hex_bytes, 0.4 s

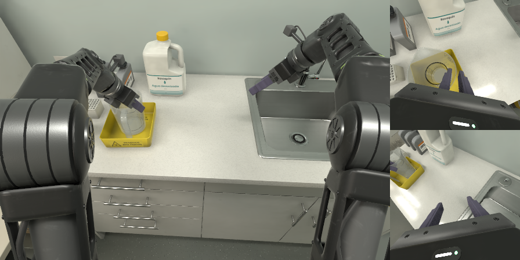R 218 427 605, -43 82 38, 67 0 74, 70. L -202 499 579, 23 86 45, 82 8 -57, 20. Camera 634, 0 73 68, 100 0 0

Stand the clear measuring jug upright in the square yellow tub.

8008008008008008005D08167F57AD800800800D11
